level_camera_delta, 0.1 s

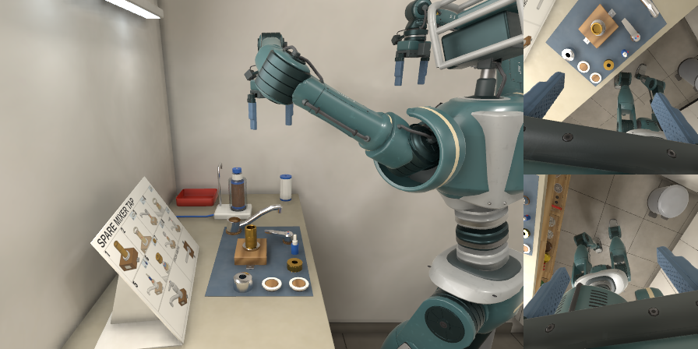R 480 37 1097, 0 100 0, 85 0 53, 110. L 26 140 934, 0 100 0, 84 0 54, 110. Base. Camera 570, -1 30 95, 100 2 0

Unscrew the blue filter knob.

R501500501 L501500500 B564505470
